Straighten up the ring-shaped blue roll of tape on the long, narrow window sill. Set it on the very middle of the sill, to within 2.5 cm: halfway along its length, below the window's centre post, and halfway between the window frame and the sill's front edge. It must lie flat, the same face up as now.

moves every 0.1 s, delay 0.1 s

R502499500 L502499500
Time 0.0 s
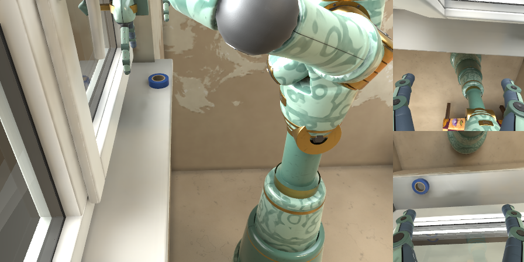C537 R486567455500600500505500400083t500451596i500549597e516534510 L475564390500600500496500600083t500550596i500451597e520532347

R501504504500499502500
R501511510499498505500
R501521519499497508500
R500530528498496512500
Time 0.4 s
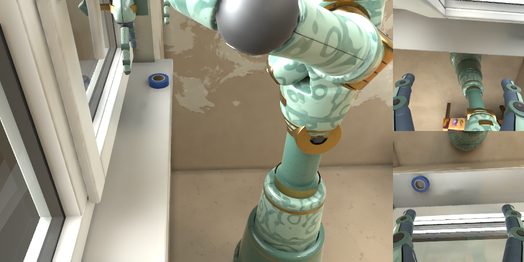C537 R485570458495600499507499400083t500451596i500549597e517535512 L475564390500600500496500600083t500550596i500451597e520532346

R500535532497496515500
R500537533498496515500
R499538531498495515500
R498538530498495515500 L501500499
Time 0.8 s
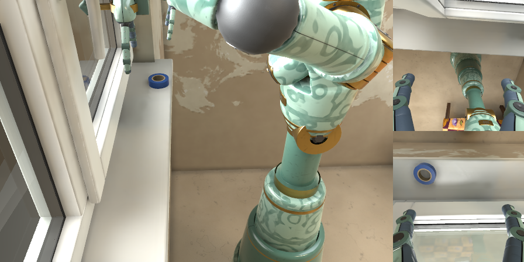C537 R484586471474596495513498401083t500450596i500549597e527547525 L475564390500600500496500600083t500550596i500451597e520532346

R497539529498495515500
R497540528498495515500
R495540526498495515500
R493541524498496516500
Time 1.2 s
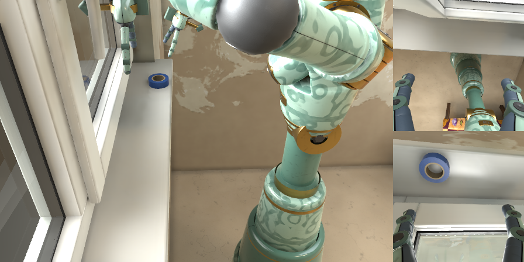C537 R482603484454588489521499402083t500450596i500549597e543559534 L475564390500600500496500600083t500550596i500451597e520532347

R493539520498497512500
R493535515499498505500
R493527509
R494517504
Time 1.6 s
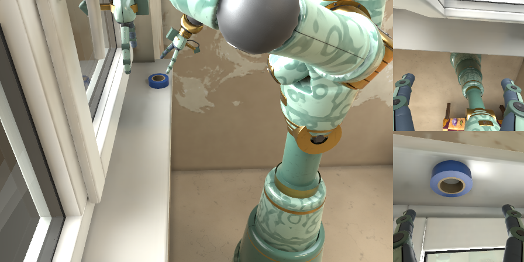C537 R478620492443581485525500403083t500450596i500549597e550564536 L475564390500600500496500600083t500550596i500451597e520532347

R498509501
hold
R501499499
hold
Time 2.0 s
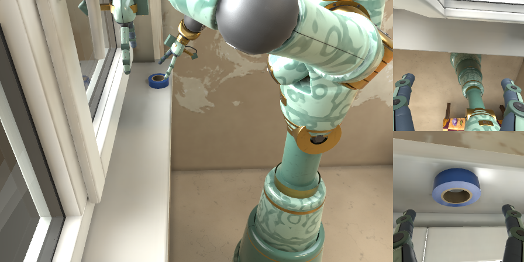C537 R477624493443581485525500403083t500450596i500549597e547564536 L475564390500600500496500600083t500550596i500451597e520532347

hold
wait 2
R502498498
hold
R501498499
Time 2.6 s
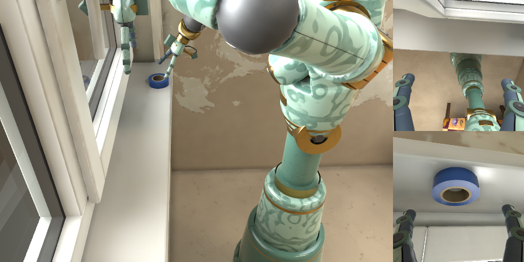C537 R477623493443581485525500403083t500450596i500549597e547564536 L475564390500600500496500600083t500550596i500451597e520532347

hold
hold
R498506499
R495514499
R494516499e484500496
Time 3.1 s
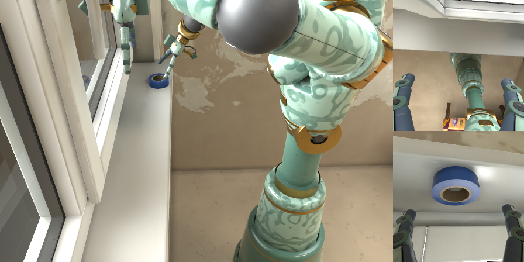C537 R476624493443581485525500403083t500450596i500549597e546564535 L475564390500600500496500600083t500550596i500451597e520532347

R496515499501500501500
R498511499
R500508499
hold
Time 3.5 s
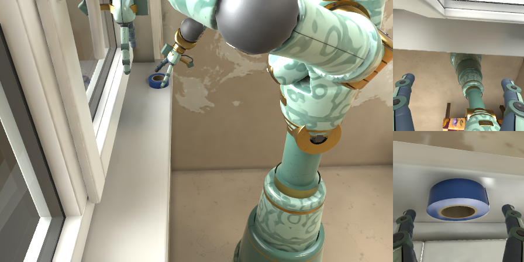C537 R474631493443581486525501403083t500450596i500549597e542565534 L475564390500600500496500600083t500550596i500451597e520532347

hold
hold
Rt500508500i500488500
Rt500512500
Rt500511499i500490499
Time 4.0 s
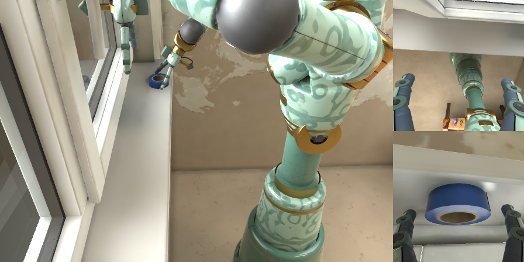C537 R474632492443581486525501403083t500452597i500546597e541565534 L475564390500600500496500600083t500550596i500451597e520532347

Rt500509499i500492499
Rt500506500i500496500
Rt500501501i500497500
Rt500504502i500484500
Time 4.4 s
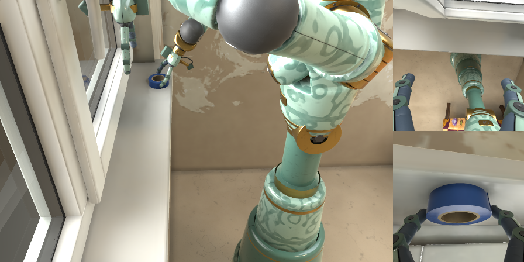C537 R474632492443581486525501403059t500465596i500535597e541565534 L475564390500600500496500600083t500550596i500451597e520532347

Rt500513501i500471496
Rt500520499i500467493
Rt500522498i500471493
R501496499t500526495i500471491
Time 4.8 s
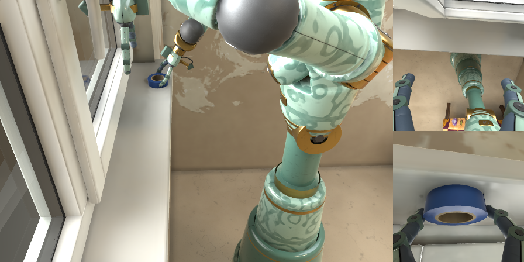C537 R474632492443581486525501403056t500463597i500530597e541565534 L475564390500600500496500600083t500550596i500451597e520532347

R501491499t500521497i500474493
R501485497t500517498i500478495
R501482494t500513500i500480497
R501485494t500510500i500484498
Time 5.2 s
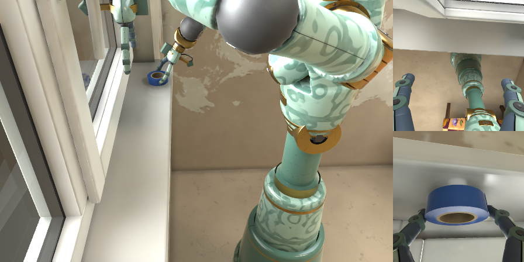C537 R474628492443581486525501403055t500465596i500531597e542565534 L475564390500600500496500600083t500550596i500451597e520532347

Rt500508500i500488499
Rt500507500i500490499
Rt500506500i500491499
Rt500508500i500489499
R502499494500499500500t500511500i500486499
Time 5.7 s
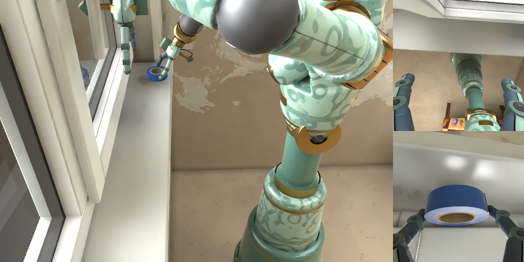C537 R474625491443581486525501403057t500464596i500532597e542564534 L475564390500600500496500600083t500550596i500451597e520532347

R502498484500498500500
R501498471500497500500i500485498
R501498457500496500500t500511500
R501497449500495500500i500484498
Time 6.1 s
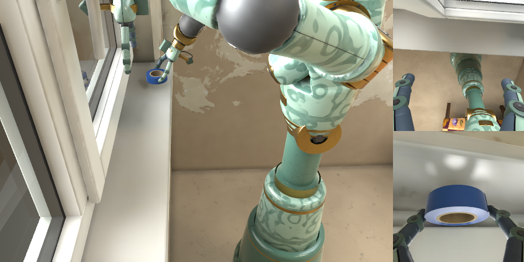C537 R474625484443581484528500404056t500464596i500532597e538564533 L475564390500600500496500600083t500550596i500451597e520532347

R502497447500494500500t500510500i500485499e460500477
R502498447500494500500t500509500i500486499
R502498448500495500500i500487499
R502498448500495500500t500508500
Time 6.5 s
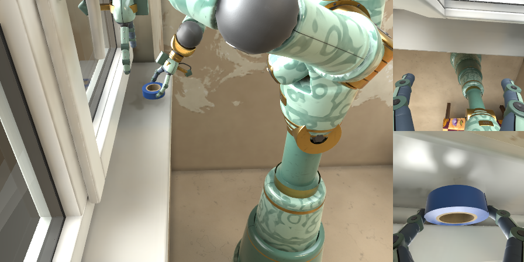C537 R474624462445581479535500407056t500464596i500531597e522565524 L475564390500600500496500600083t500550596i500451597e520531346

R501498448500494500500i500488499
R501499448500494500500e468502460
R502499448500495500500
R502498448500495500500
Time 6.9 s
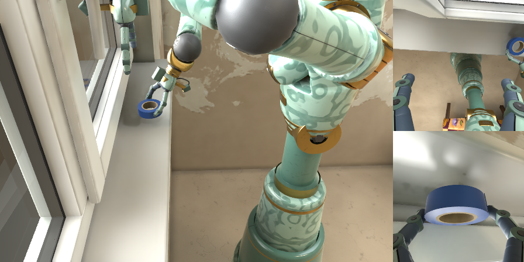C537 R474624439447581475543500410057t500464596i500531597e507567508 L475564390500600500496500600083t500550596i500451597e520531346

R501498448500494500500
R501499449500494500500
R502499449499494500500
R502500449500495500500
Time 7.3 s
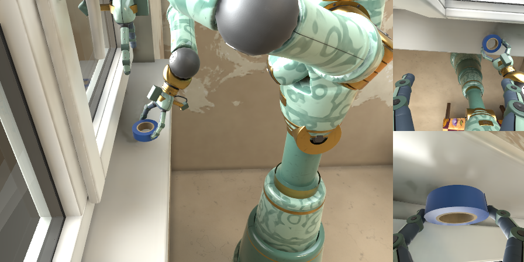C537 R474623416449581471550500414057t500464596i500531597e498569489 L475564390500600500496500600083t500550596i500451597e520531346

R501500449500495500500e494501451
R501500449500494500500
R502500449500494501500
R502501450499495501500
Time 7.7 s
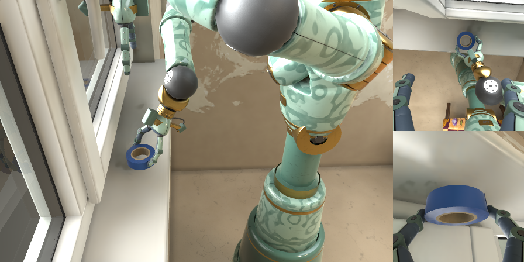C537 R474624393452581467557500418057t500464596i500531597e496570468 L475564390500600500496500600083t500550596i500451597e520532346

R501501450499496500500
R501502453500497500500
R502505458
R501508468
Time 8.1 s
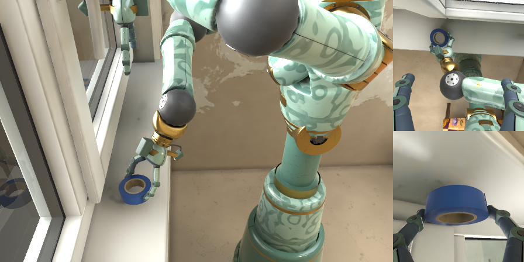C537 R474625371454581463562500422057t500464596i500531597e500574447 L475564390500600500496500600083t500550596i500451597e520532346

R501513479
R501514489
R501510497
R501505501
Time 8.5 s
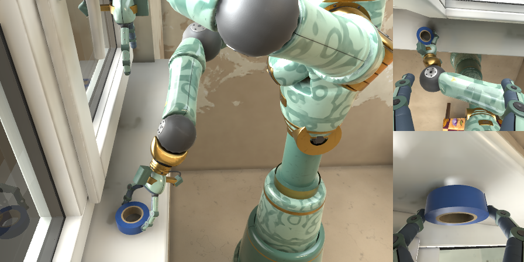C537 R474630360454581463563500422057t500464596i500531597e507578435 L475564390500600500496500600083t500550596i500451597e520532347

R501502502
hold
hold
hold
hold
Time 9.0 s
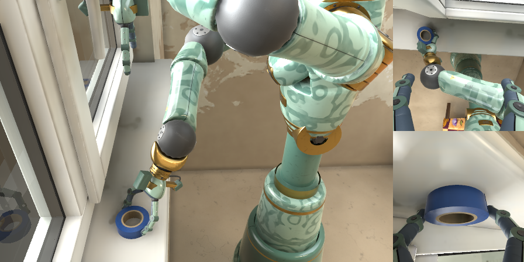C537 R474632360454581463563500422057t500464596i500531597e508579435 L475564390500600500496500600083t500550596i500451597e520532347

R502499503
R502499504
hold
Rt500510500
hold
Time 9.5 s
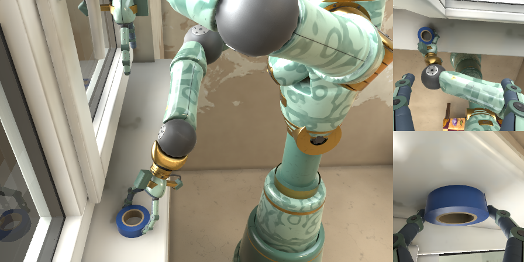C537 R474632360454581463562500422057t500464596i500531597e507579436 L475564390500600500496500600083t500550596i500451597e520532347

hold
R502500502t500506501i500492500
R503500502t500501500i500498500
Rt500498500i500501500
R502499501t500497500i500504500
R502498501t500494500i500508500
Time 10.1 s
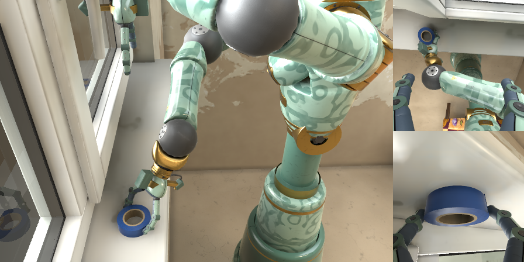C537 R475632360454581463562500422060t500462596i500533597e507579436 L475564390500600500496500600083t500550596i500451597e520532347

R502496502t500487500i500517500
R504489503t500490500i500514500
R509481504e494488504
R519472504e492481507
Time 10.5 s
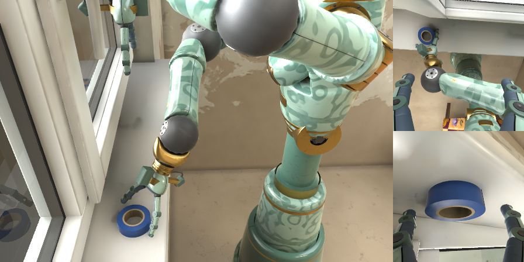C537 R476629361454581463563500422083t500450596i500549597e506578436 L475564390500600500496500600083t500550596i500451597e520532347

R529466504e492479507
R537467503e495482502
R540471502e498484499
R532480501
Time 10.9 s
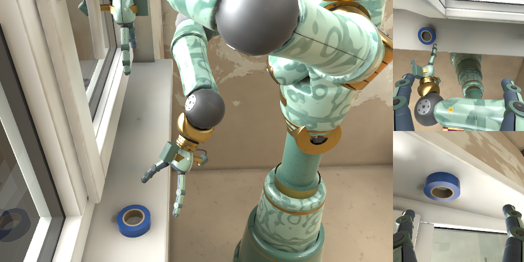C537 R489616361454581463563500422083t500450596i500550597e503570439 L475564390500600500496500600083t500550596i500451597e520531347

R521488501
R511494501
hold
hold
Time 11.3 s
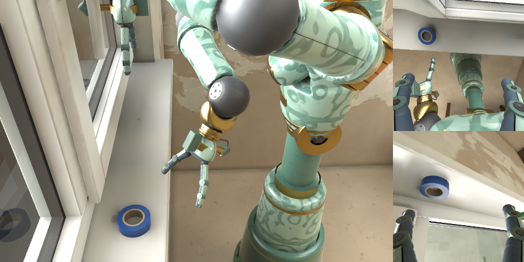C537 R496611361454581463562500422083t500450596i500550597e503566438 L475564390500600500496500600083t500550596i500451597e520531347

hold
hold
hold
hold
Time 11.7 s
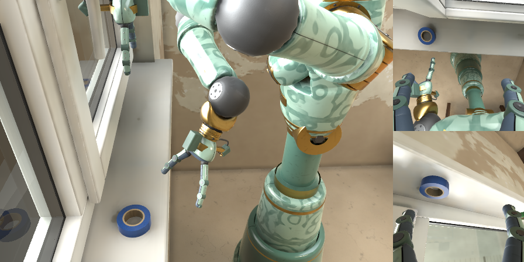C537 R496611361454581463563500422083t500450596i500550597e503566438 L475564390500600500496500600083t500550596i500451597e520531347

hold
hold
hold
hold
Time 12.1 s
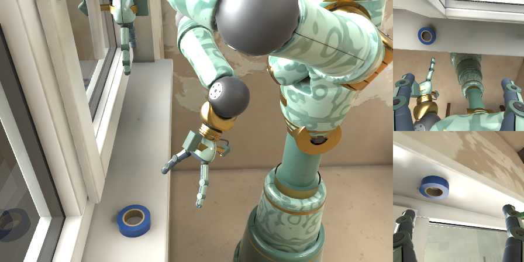C537 R496611361454581463563500422083t500450596i500550597e503566438 L475564390500600500496500600083t500550596i500451597e520531347

done
